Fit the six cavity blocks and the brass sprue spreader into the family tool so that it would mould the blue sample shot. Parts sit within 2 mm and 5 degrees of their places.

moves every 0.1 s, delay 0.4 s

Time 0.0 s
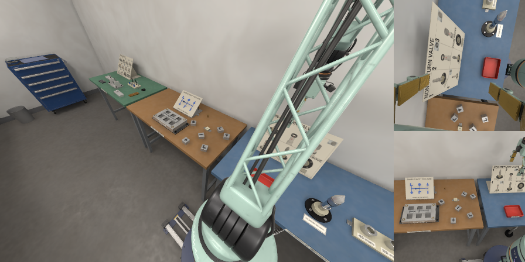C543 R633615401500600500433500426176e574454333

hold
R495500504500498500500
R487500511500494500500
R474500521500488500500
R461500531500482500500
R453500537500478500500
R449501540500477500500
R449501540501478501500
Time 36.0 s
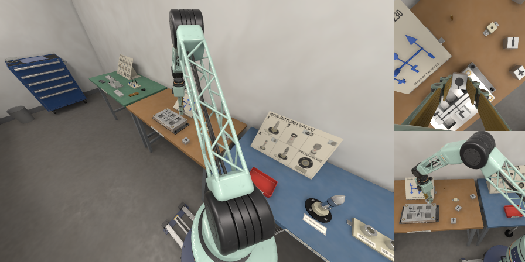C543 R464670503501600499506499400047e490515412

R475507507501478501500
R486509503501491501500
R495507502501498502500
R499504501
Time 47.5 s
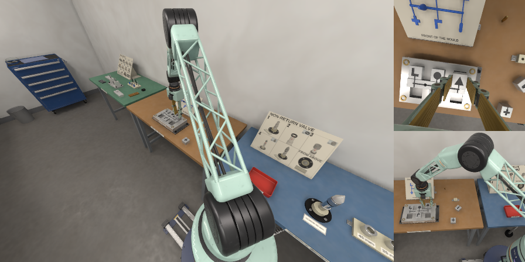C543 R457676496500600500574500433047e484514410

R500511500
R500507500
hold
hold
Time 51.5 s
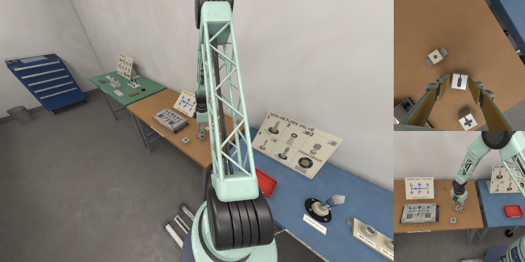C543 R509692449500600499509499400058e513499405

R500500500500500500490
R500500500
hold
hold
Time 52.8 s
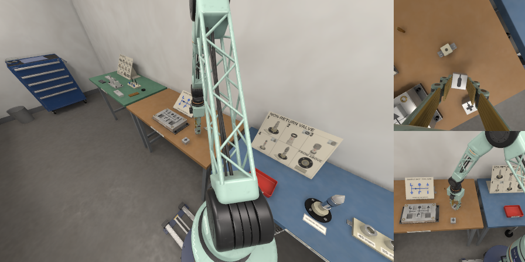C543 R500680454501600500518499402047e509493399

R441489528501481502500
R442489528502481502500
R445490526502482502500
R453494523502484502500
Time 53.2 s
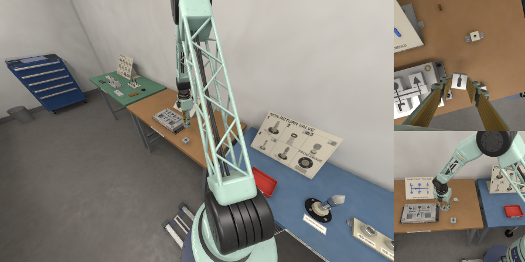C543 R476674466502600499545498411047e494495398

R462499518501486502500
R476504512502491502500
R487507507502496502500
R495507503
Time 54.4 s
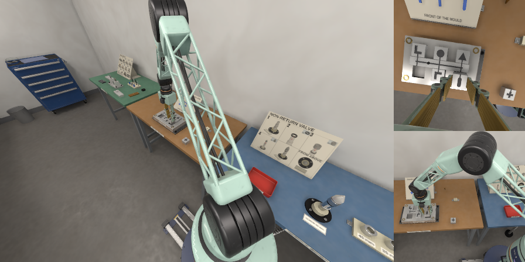C543 R444675481500600500574500433047e475508402

R501500500
R501504500
R501508500
R501510500
R501509500
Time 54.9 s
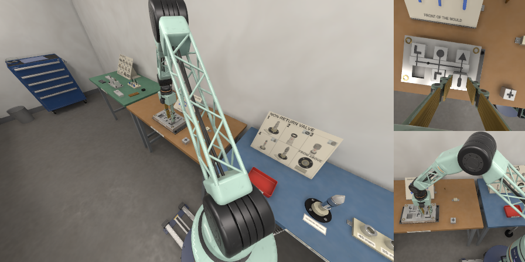C543 R444675481500600500574500433047e475508402

R500509500
R500510500
R500511500
R500507500
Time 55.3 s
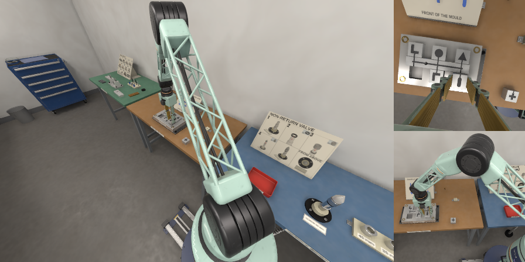C543 R444679481500600500574500433047e475510404

hold
hold
R500502500500500500521
hold
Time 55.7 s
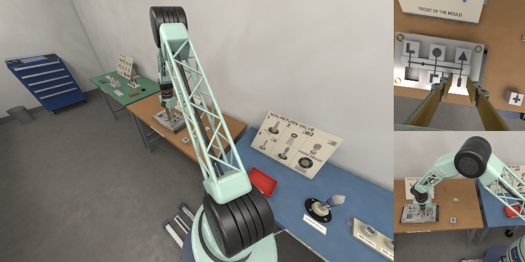C543 R444683481500600500574500433047e474513406

hold
hold
hold
hold
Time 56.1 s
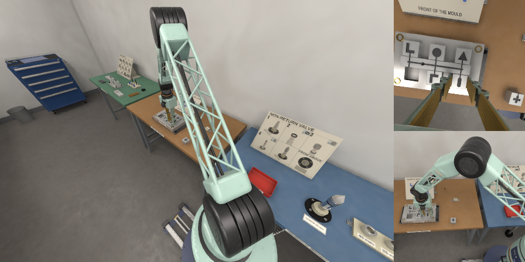C543 R444683481500600500574500433047e474513406

R501494499
R501485499
R508479490
R519480473500501500500
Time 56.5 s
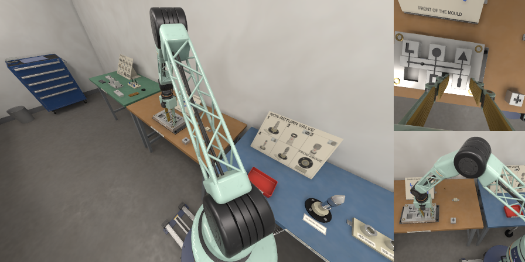C543 R444684481500600500574500433068e474514406

R530487458
R536494451499502500500
R537501450
R537504449498502499500
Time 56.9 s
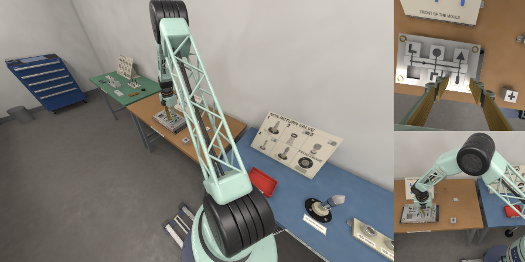C543 R446678478500600500574500433068e475509403

R537504449498502499500
R536506451498502499500
R531509456498502499500
R525510464
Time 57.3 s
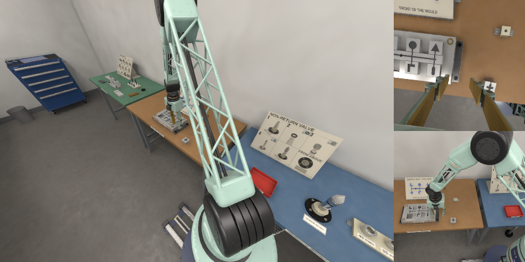C543 R460676459499600502573502431068e483496395

R518512476497501498500
R510513487
R503511495
R500506499
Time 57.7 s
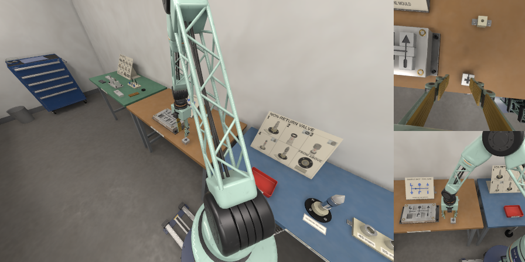C543 R474679440499600502570503429068e489488391

hold
R500500500500500500500
R500500500
hold
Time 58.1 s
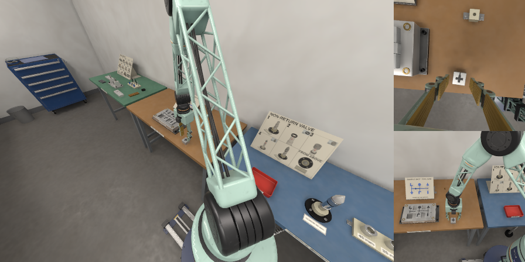C543 R478683434500600500570500429069e491489392

R499504501
R499513501500501500500
R500519500
R500520499
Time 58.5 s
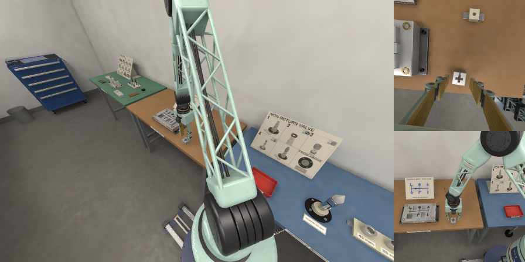C543 R478683434500600500570500429068e490489392

R500515500500500500460
R500509500500500500460
R500504500500500500460
R500500500501500500460
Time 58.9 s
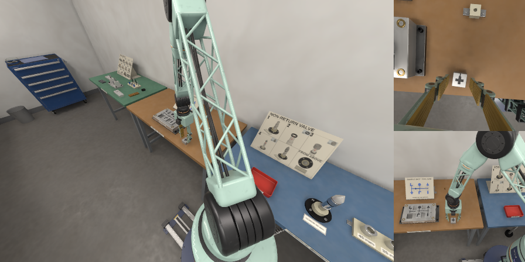C543 R478689434500600500569500428068e490493395

R500500500501500500460
R500500500500500500490
R500500500500500500490
R500500500500500500490
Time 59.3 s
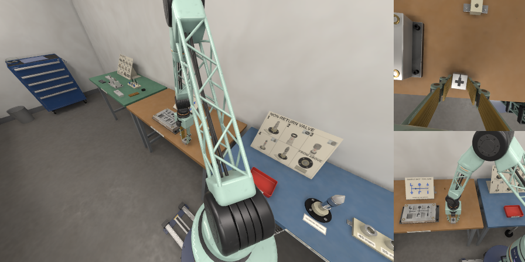C543 R478692435500600500569500428048e489496398

hold
hold
hold
R500489501
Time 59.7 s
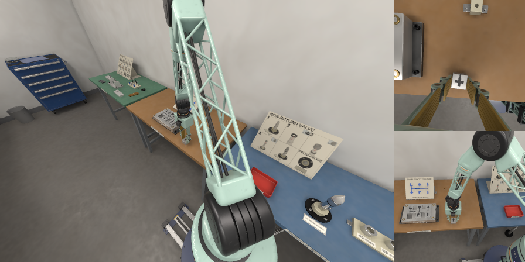C543 R478692434500600500569500428047e489496398

R498477502
R491460509
R483452520500499500500
R472457533
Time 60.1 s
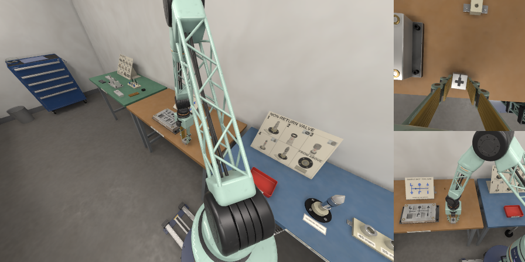C543 R478692434500600500569500428047e489496398

R463471543500499500500
R458487549501499500500
R456494550
R456497551503499502500
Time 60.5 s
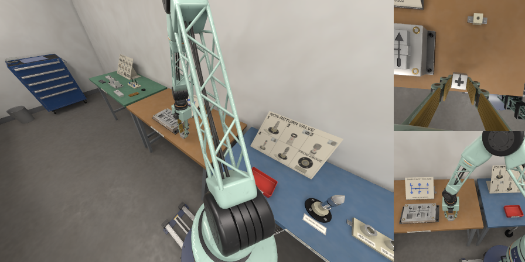C543 R473676440500600500570500429047e489488390

R456497550503498502500
R457497550
R456497551
R456498551503499502500
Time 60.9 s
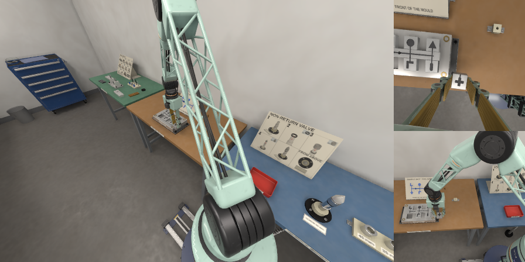C543 R456671459502600498571497429047e482492392

R456498550
R458498550503498502500
R459499548
R464502542
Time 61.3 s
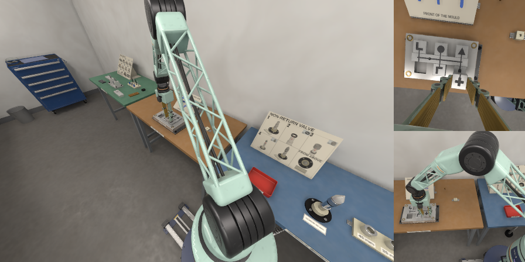C543 R438670480501600498572497431047e473505399

R471505533503499501500
R482509522
R490510513
R496508506
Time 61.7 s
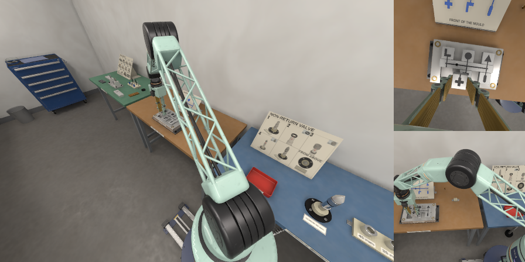C543 R421669499501600497573497432047e465523408

R499504501
R501502499501500501500
R500501500
R500500501
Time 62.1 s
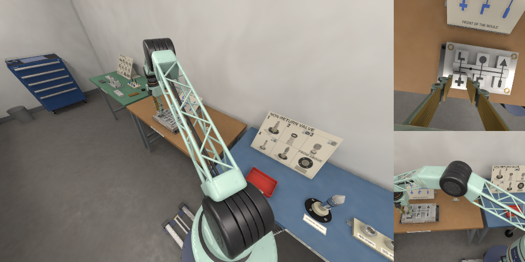C543 R414673508501600499574499433047e460537413

hold
hold
hold
R500501499
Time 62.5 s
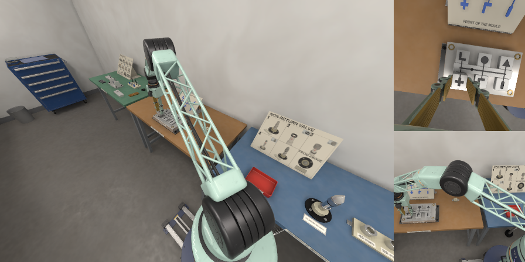C543 R414675508500600500574500433047e460537413

R501504499
R501507500
R501509501
R500510501
R500511500
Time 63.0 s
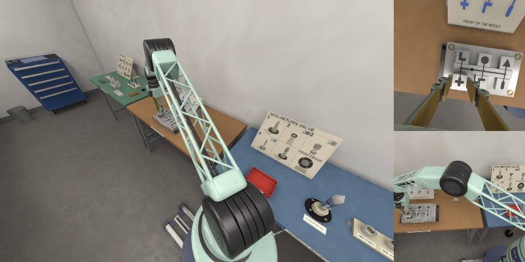C543 R414675508500600500574500433047e460537413

R500510500
R500510500
R500507500
hold
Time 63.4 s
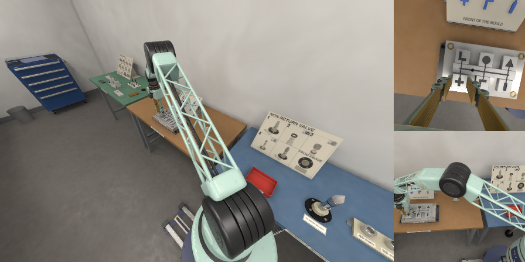C543 R414679508500600500574500433047e460540414

hold
R500501500500501500521
hold
hold
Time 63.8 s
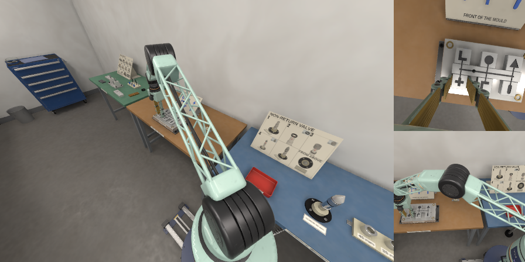C543 R414683508500600500574500433047e459542415

hold
hold
hold
R501494500
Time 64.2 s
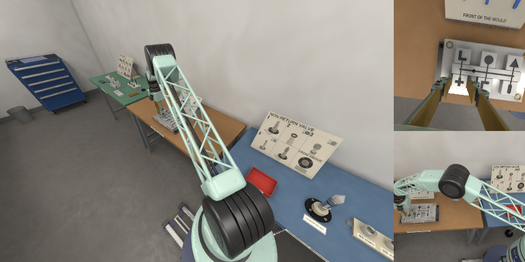C543 R414684508500600500574500432050e459542415

R502484500
R515476501
R535476504
R555482506500500500468
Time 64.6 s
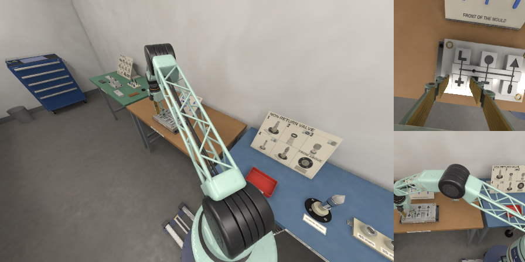C543 R414684508500600500573500432069e459542415

R563488507
R565493506499500500500
R565496507
R565497507
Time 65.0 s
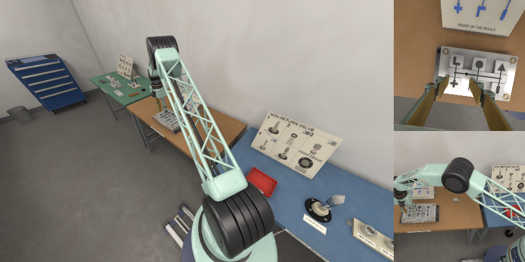C543 R424675509500600501573501432068e463535414

R565497507
R566497506
R566497507
R565496507
